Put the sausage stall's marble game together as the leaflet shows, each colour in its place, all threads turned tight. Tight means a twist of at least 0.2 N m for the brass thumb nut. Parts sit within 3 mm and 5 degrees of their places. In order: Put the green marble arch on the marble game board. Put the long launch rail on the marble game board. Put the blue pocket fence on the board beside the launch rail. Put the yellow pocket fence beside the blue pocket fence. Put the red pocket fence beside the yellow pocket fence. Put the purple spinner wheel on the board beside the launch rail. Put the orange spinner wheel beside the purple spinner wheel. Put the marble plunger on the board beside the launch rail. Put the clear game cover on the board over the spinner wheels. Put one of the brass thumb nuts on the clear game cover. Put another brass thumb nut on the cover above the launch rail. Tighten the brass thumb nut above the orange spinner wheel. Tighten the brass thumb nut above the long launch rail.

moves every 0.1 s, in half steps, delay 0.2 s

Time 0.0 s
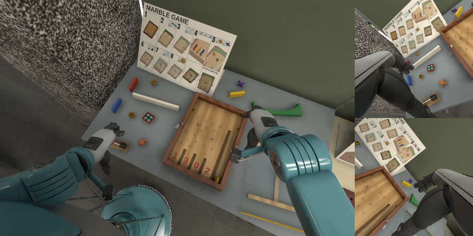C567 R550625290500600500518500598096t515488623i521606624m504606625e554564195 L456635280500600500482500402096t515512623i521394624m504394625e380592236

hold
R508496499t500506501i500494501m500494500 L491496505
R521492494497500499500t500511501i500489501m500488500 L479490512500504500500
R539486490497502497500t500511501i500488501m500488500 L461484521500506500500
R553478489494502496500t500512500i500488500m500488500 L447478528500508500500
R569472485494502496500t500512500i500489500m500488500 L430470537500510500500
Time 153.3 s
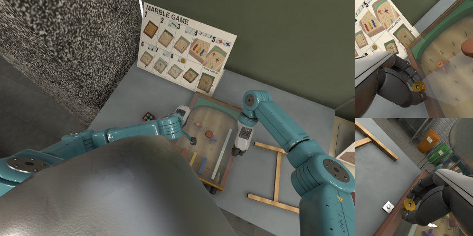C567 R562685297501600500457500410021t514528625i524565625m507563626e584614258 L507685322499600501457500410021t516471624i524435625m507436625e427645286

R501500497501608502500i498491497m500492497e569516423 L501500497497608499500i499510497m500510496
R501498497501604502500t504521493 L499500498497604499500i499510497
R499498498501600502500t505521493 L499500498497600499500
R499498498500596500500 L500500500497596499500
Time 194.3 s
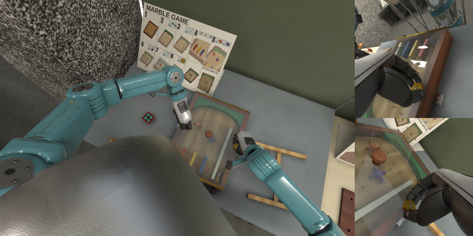C567 R562685297501600500511500599017t512530624i524561625m507564625e601633212 L506685322501600500451501587016t518469624i523439625m505437625e437621313

R504500500500498500500t509527489 L500500500500494500500
R506500498499498498500t497518493m500484492 Lt491475489m501514494
R506502493t491508498m501487495
Rt491506498
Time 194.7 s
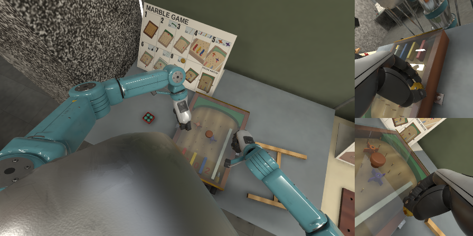C567 R561685298500600500513500599000t528551616i522557624m505560624e600634213 L506685322501600499455501589016t518468624i523439625m505435625e439621313

Rt491507498i499489497 Lt491475490i499510496
R502500499500500500500m499486494
Rt492508497i499488496
Rt492509496i499487495m499486494
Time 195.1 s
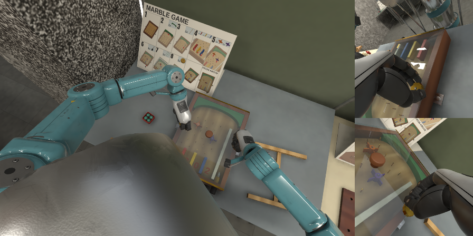C567 R561685298500600501513499599000t527551617i522557624m507560625e600634213 L506685322501600499454501589016t517469624i523440625m506435625e438621313

Rt492510496 Li499505498
Rm500487494
R502500499500500500500m499486494
Rt493510494i497487495
Rt493510494
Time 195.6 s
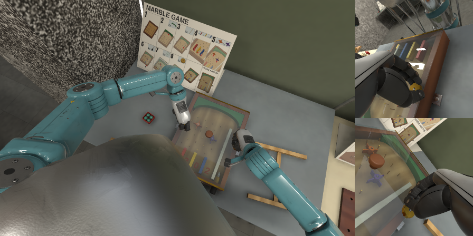C567 R561684298500600501513499599000t526550619i524557625m506558625e600634213 L505685322500600499454501589014t515468624i523443623m507434626e438621313

Rt494506496i497489496m500491496
Rt493501499i499491498m500494497
Rt494500499i499492498 L509498501502502499500
R501506487t494493501i500499499m500500498 L509498501502510499500
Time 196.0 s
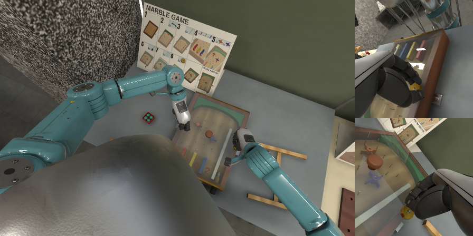C567 R561684299500600502513498599000t523551618i523557625m506554624e600634213 L505685322500600499454501589014t515468624i523443623m507434626e438621313

R503508484496500500500t494480504i501510501m500509501 L510498503501518497500i499503499m499517492
R503510486t495473505i501515502m500514501 L510498503501520497500
Rt496473505i501515501m500512501 L509498501501518497500
Rt495473505i500508500m500509500 L509498501500512500500
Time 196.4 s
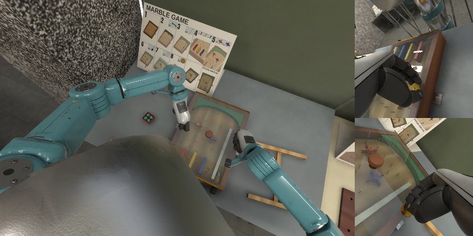C567 R561684298501600501513499599002t519544618i523561626m506561625e600633213 L505685322500600500462501592014t515468624i523443623m507434625e439621313

R503502501500500500500t496475504m500503500 L503500501500498500500
Rt496478504i500500499
Rt500497501m500499500
Rt501507500 L504500500
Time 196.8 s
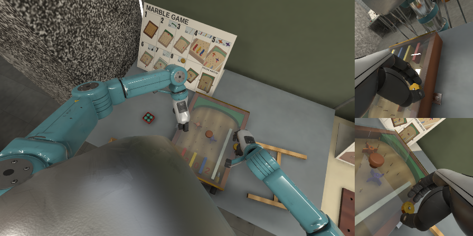C567 R561684297500600500514499599036t515520623i524572626m506571625e600633213 L505685322500600499466501594013t515467624i523443623m507434625e441621313

Rt501510500i500499500
Rt501507500 L500500500500500500500
Ri500499500
Rt500502500
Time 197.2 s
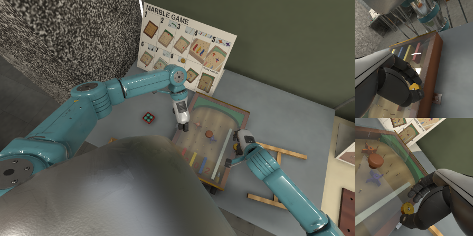C567 R561684298500600501514499599035t515520624i524571626m506570625e600634213 L505685322500600500465501593013t515467623i523443623m507434625e440621313

Lt496478491i501500500m498519492
Rt500501500 Lt498481492i499504498m497518492
R502500499
Lt499483494i499503499m498515494
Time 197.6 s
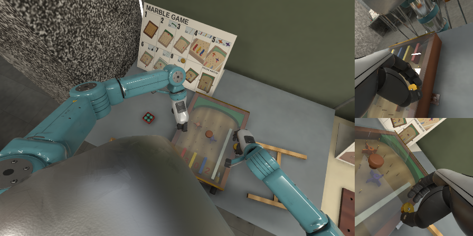C567 R561684298501600501513499599032t515523624i524571626m506570625e600633213 L504686322500600499465501593010t512465623i523446622m508434625e440621313

R502500499500498500500 L511498502t499493498i501499501m500507498
R502502499500494500500 Lt500501500i501496502m501500500
R502502499498480501500 L516498503502492499500t499501500i501496501m501499500
R503502497498466501500 L516498503502486499500t498501500i501496501m500498500
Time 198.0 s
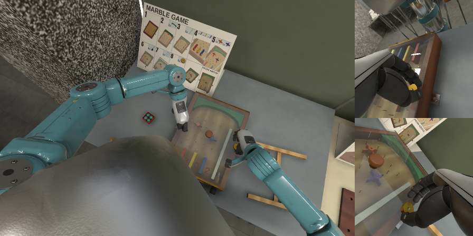C567 R561683298501600501512499599032t515523624i524571626m506570625e601633213 L504685322500600499465501594010t513466623i522448622m507434626e440621313

R503504497498464501500 L514498503502486499500t497501499i500496500m500499499
R503508497498470501500 L513498501501488497500t497504499i500493501m500497499
R502508499501482502500 L511498502t499506499i500490501m499496499
L507498502t501506500i500488502m499497500
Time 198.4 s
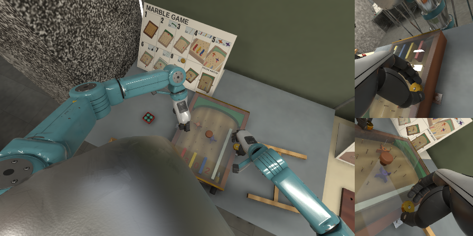C567 R562684297501600500491500600032t515523624i524571626m506570625e604630212 L506685322500600500458500591020t513471624i524441623m508431625e439621313

Lt502506501i500489502m499500500
Lt502502501i500495501
Li500500501
Li500502500
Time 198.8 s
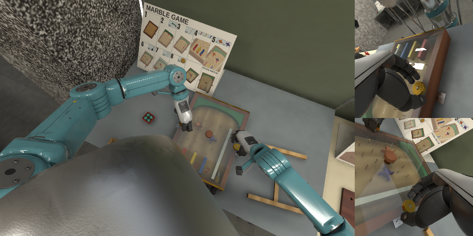C567 R562685297500600500485500599032t515523624i524571626m506570625e606628212 L507685322501600500456500590035t514478624i524428625m507428625e439621313

Rt500502500i500497500m500499500 Lt501498500m500501500
Rt500505500i500494500m500495500 Lt501495500i500506499m500504500
Li500505500m500504500
Rt500505500i500494500m500495500 Lt500496500i500505500m500504500
Rt500499500i500494500m500495500 Lt500497500i500504500m500505500
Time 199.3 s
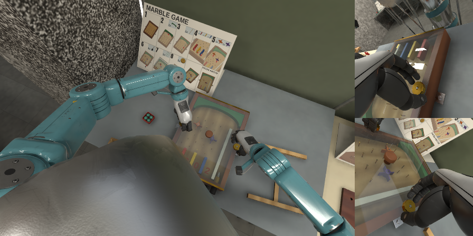C567 R562685297500600500486500599028t515525624i524568626m506569625e606628212 L507685322501600500456500590031t515476624i524430625m507430625e439621313

Rt500499500i500494500m500495500 Lt500501500i500505500
Rt500504499i500498499m500499499 Li500505500m500505500
Rt501517495i499493497m500495497 Lt500499500i500501500m500501500
Rt503528490i498489495m499490495 Lt501489498i499504498m499504498
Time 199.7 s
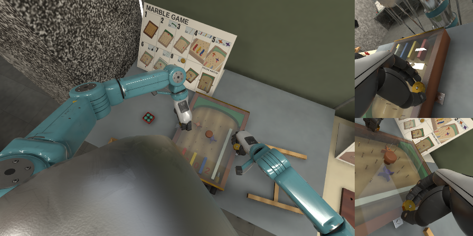C567 R562685297500600501486499599022t515525625i524562626m506563626e606628212 L507685322501600500456500590023t515473624i524437626m507435625e439621313

Rt504532488i497485494m499487494 Lt502478494i498509497m499509496
Rm499487494 Lt503469488i498514494m499515493
R501498502500506500500t503529489 L500500500500506500500i498514495
R501498502500514500500 L500500500500514500500i498515495m499515494
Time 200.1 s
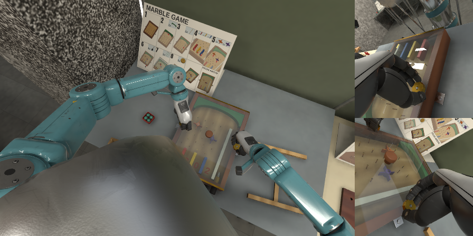C567 R562685297500600500486500599017t515529624i524561625m506563624e606628212 L507685322501600500456500590019t515471624i523438625m506436625e439621313

R501500502500518500500 L500500500498518501500
R503498501500520500500 L500500500501518502500
R503498501500520500500 L499500498501520502500
R503498501499520498500 L499500498500520500500
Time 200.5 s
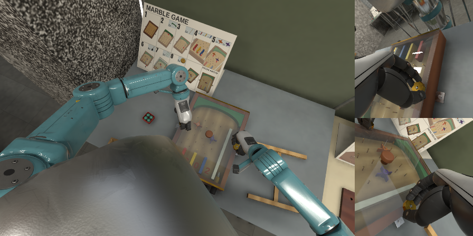C567 R561685297499600500495500600017t513529624i524561625m506563624e604630212 L507685322501600500464501593018t516470624i524438625m505437625e442621313

R503498501499520498500t507530488 L499500498500520500500
R503498501500520500500 L499500498500520500500t499472489i497515494
R503498501502520499500 L500500500500520500500
R503500501502520499500 L502500499500518500500
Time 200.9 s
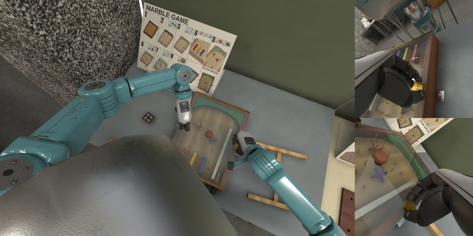C567 R561685297500600500509500600017t511530624i524561625m506564625e601633212 L507685322500600500478500598017t518470624i524439625m505437625e446620313

R504500500500518500500t511529488m500485494 L502500499500514500500
R504498500500512500500 L502500499500510500500t497472488i497512495
R504498500499508498500 L502500499500508500500
R504500500499508498500 L502498499500508500500
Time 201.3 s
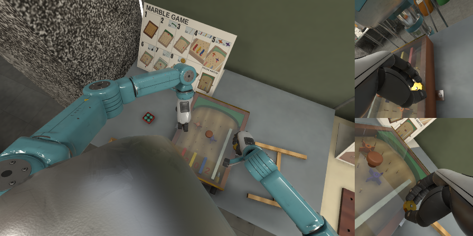C567 R561685297499600500521500598017t509530623i524560625m507564625e599635212 L506685322500600500489500599016t518470624i524440624m505437625e449619313

R504500500500510500500t513529488 L504498499500506500500
R504498500500510500500 L504500499500506500500
Rt514530488m498484493 Lt495472489m501515493
hold
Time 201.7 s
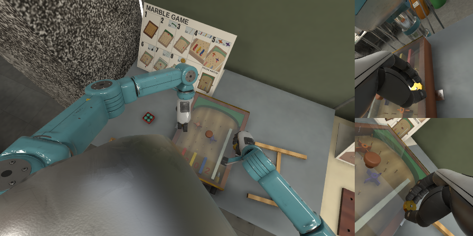C567 R561685297499600500525500597017t511530624i524560625m507565625e597636212 L506685322500600500494500600016t518470624i523440624m505437625e451619313

R506500500t506528488
Rt497520492m499483492
Rt492512495i498489496m500486494
R508500493t493508497i498490497 L504498500502504499500t494472489i499512496m499515494
